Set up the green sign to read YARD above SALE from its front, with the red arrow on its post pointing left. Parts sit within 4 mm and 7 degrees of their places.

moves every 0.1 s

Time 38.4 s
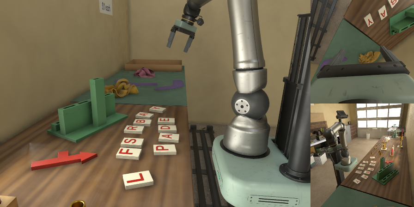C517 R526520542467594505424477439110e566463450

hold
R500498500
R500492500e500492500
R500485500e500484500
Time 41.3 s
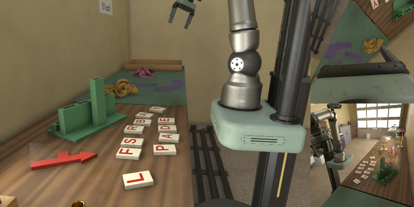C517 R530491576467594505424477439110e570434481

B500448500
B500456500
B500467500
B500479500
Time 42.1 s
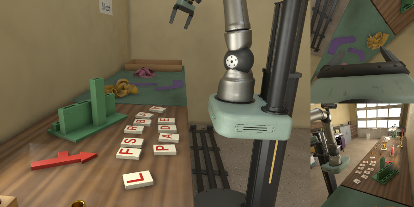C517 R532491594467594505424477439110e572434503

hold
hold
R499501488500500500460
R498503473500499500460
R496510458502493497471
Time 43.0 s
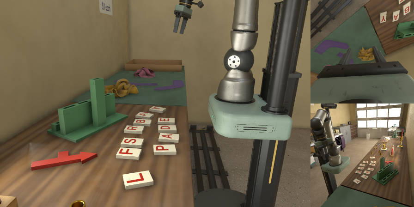C517 R529502566480598503452493413063e587431487

R495523452503456484500
R494523453500455484500
R493523453498454484500
R492523453495455485500
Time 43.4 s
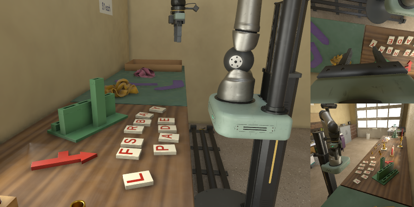C517 R527511547501600500510500400063e589431484

R490523454493456485500
R489523454490456486500
R489523454487456486500
R488523455484457486500
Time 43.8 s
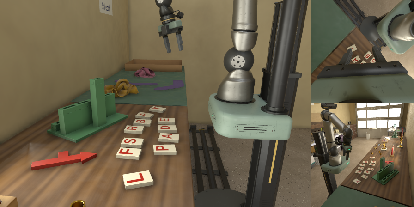C517 R522523523528596497575477437063e580431487

R487522455482458487500
R486521455480459487500
R485521456477460487500
R484522456474461488500
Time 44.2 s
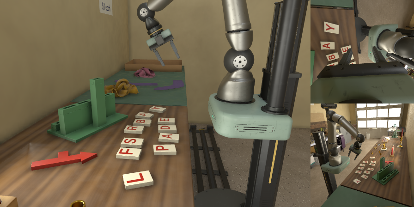C517 R516532503550586494587450504063e562434489

R483522456472463488500
R482521457470464488500
R481521458468466489500
R481521457466468489500
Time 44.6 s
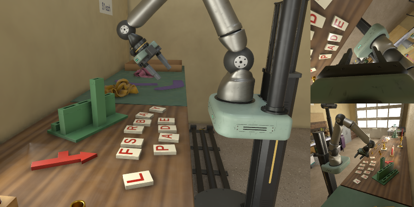C517 R508542484569572492556454569063e538443490

R480521457465470489500
R477523457467475491500
R474524456472481493500e452543501
R471526454481488495500
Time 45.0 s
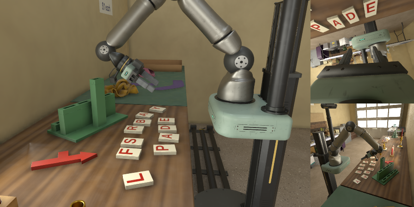C517 R498552464582556490517491598063e515460491

R469528454490494498500
R468530454496498499500
R467532456
R468535459
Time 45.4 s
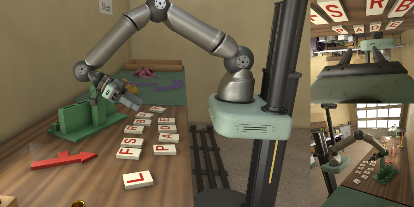C517 R484565444585552490511501599063e500481481

R471537463
R478535474
R487530486
R494519495
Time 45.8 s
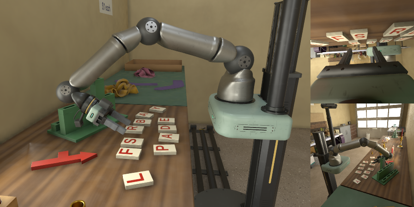C517 R475579432585552490511501599063e493500472

R498508499
R500503500
hold
hold
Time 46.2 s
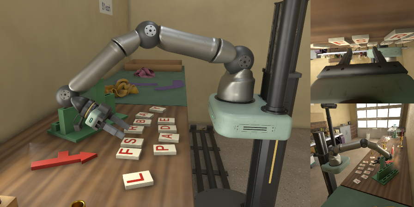C517 R474582432585552490512500599063e492502471

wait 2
R500501500
Re502498496
Re503496490
Re503497488
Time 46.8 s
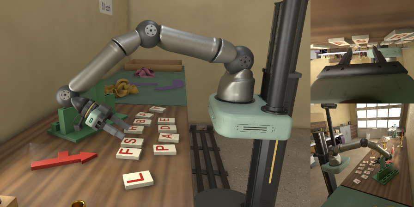C517 R474583432584553490512500599063e493501469

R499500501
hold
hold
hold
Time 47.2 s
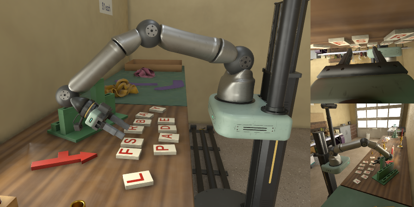C517 R474583432584553490512500599063e493501468

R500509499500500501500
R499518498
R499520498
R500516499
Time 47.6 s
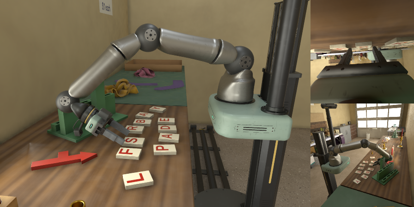C517 R474588431584553490512500599063e492505467

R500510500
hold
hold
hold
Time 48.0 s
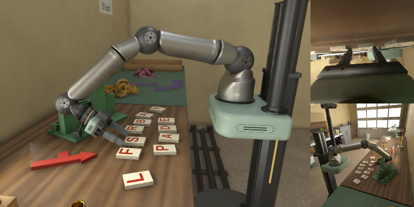C517 R474589431585552491512498599063e492507466

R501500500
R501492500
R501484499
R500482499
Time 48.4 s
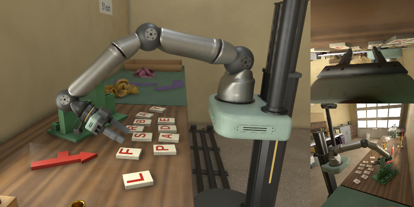C517 R474585431584553490512499599063e493503467

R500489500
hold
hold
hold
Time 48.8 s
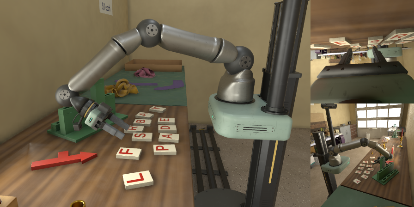C517 R474582431584553490512500599063e493501467

R505494502501500507500
R512490505501500515500
R518493509502499524500
R521501512503498530500
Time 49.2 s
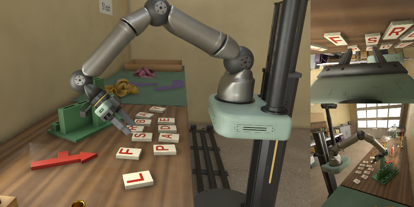C517 R480580434566574492511501599063e501482469

R523502512503498533500
R522502512503498534500
R521502512503497534500
R521503512504497533500
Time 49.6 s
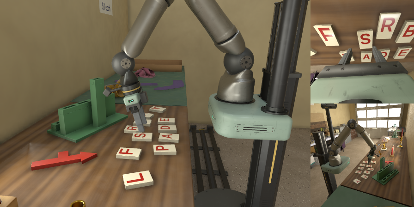C517 R490581440521598498507501600063e523455469

R517508509503498525500
R511511506502499516500
R505509503501500507500
R502503500500500502500
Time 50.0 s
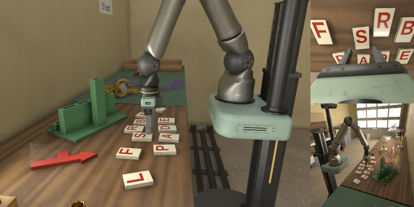C517 R494584442500600500505500600063e534448464

hold
hold
R500509500
R500519500500499500500
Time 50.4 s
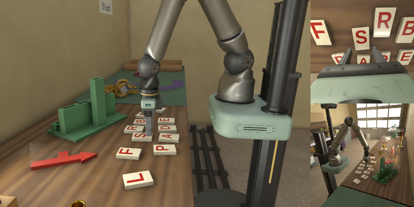C517 R494587442500600500505500600063e533449464

R500520500
R500516500
R500509500
hold
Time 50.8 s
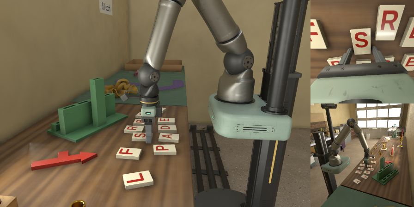C517 R494593442500600500505500600063e528453461

hold
R500500500500500500460
R500500500500500500460
R500500500500500500460
R500500500500500500490
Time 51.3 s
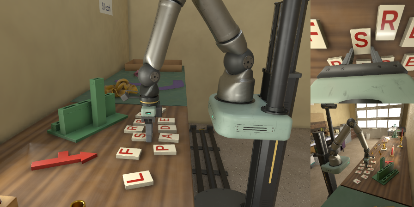C517 R494593442500600500504500600048e528453461

R500498500500500500490
R500490500500499500490
R500482499
R500484495500497500500
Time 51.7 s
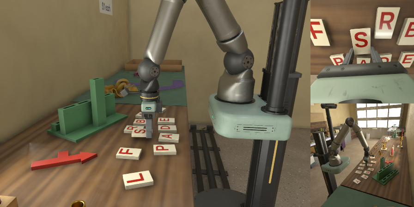C517 R494588441500600500503500600048e531450463

R499493491500495500500
R499505491500494500500
R500513492500494500500
R500514495
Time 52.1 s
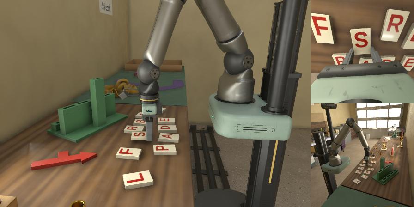C517 R494591438500600500494500600048e530451461

R500512498500499500500
hold
R500502500
hold
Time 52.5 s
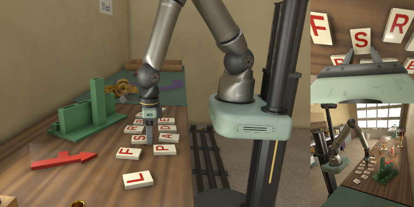C517 R494593437500600500494500600048e528453460

hold
R499500501500500500511
hold
R500500500
hold
